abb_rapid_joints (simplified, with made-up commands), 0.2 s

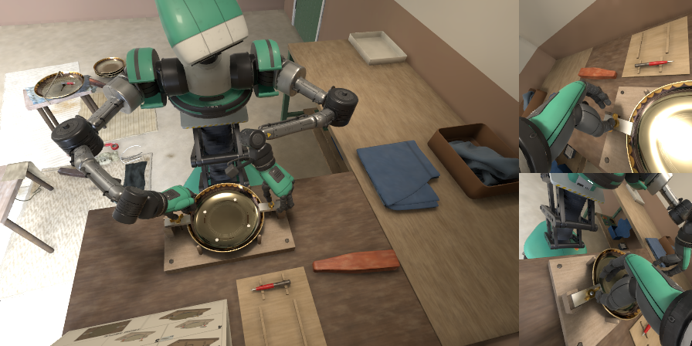R joints 101 38 -78 77 122 -100 -89, 522 -130 104, 0 0 -100, -70 72 0, 28, tips 16 26 124, 24 69 126, 6 69 126, -10 40 66, -21 39 59. L joints 104 42 -82 114 55 -108 105, 542 148 103, 1 -1 -100, -76 -65 0, 28, tips 14 -26 124, 23 -69 126, 6 -69 125, -10 -41 66, -22 -39 59. Torso joints 141. Base. Camera 934 11 796, -59 13 -80, 18 98 2
T_ROB_R: MoveAbsJ [101.3,37.7,-77.7,77.4,122.4,-100.0,-88.7], v10, fine, tool0;
T_ROB_R: g_MoveTo 28.4;
T_ROB_R: Set_thumb [16.2,25.7,124.2];
T_ROB_R: Set_index [24.1,68.8,125.6];
T_ROB_R: Set_middle [6.4,69.4,125.5];
T_ROB_R: Set_ring [-9.7,39.9,65.6];
T_ROB_R: Set_little [-21.5,38.8,59.4];
T_ROB_L: MoveAbsJ [103.6,41.6,-82.1,113.8,55.3,-108.4,104.6], v10, fine, tool0;
T_ROB_L: g_MoveTo 27.9;
T_ROB_L: Set_thumb [14.5,-26.2,124.1];
T_ROB_L: Set_index [23.3,-68.7,125.6];
T_ROB_L: Set_middle [6.3,-69.5,125.1];
T_ROB_L: Set_ring [-9.9,-40.5,65.5];
T_ROB_L: Set_little [-21.6,-38.8,59.1];
Set_torso [141.2];
Set_base [0.0,0.0,0.0];

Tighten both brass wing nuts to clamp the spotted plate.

T_ROB_R: MoveAbsJ [101.7,38.0,-77.7,74.9,122.1,-101.9,-91.0], v100, fine, tool0;
T_ROB_R: g_MoveTo 24.2;
T_ROB_R: Set_thumb [15.2,26.8,124.2];
T_ROB_R: Set_index [23.1,66.8,125.6];
T_ROB_R: Set_middle [6.4,68.4,125.5];
T_ROB_R: Set_ring [-9.8,39.8,65.6];
T_ROB_R: Set_little [-21.3,38.8,59.4];
T_ROB_L: MoveAbsJ [106.3,42.3,-84.7,117.1,58.1,-108.5,108.1], v100, fine, tool0;
T_ROB_L: g_MoveTo 25.7;
T_ROB_L: Set_thumb [15.5,-25.2,124.1];
T_ROB_L: Set_index [23.3,-67.7,125.6];
T_ROB_L: Set_middle [6.3,-68.5,125.1];
T_ROB_L: Set_ring [-9.9,-40.6,65.7];
T_ROB_L: Set_little [-21.4,-38.8,59.1];
Set_torso [140.4];
